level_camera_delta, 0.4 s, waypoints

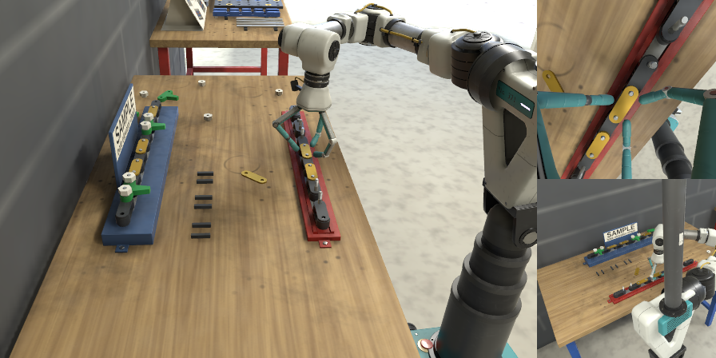R 117 646 1132, -4 100 -1, 100 4 7, 46, tips 0 -29 167, 25 14 167, -25 15 167. Base. Camera 666, 1 53 85, 100 -3 0

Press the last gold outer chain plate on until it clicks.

R472485487500482499501t500500500i500500500m500500500 B500500500
